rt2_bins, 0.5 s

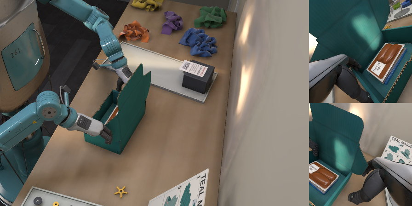R 501 -182 994, 1 33 -94, 100 -3 0, 68, tips 15 6 124, 21 91 126, 4 87 125. L 514 83 927, 2 -6 -100, -93 35 -4, 85, tips 12 4 124, 21 -96 125, 5 -96 125. Base. Camera 838 -803 1883, -16 68 -72, 95 30 7

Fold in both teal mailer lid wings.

0 125 129 128 129 127 129 86 128 128 128 128 126 128 128 128 128 128 128 128 128 128 128 72 126 125 128 128 132 128 129 128 128 128 128 128
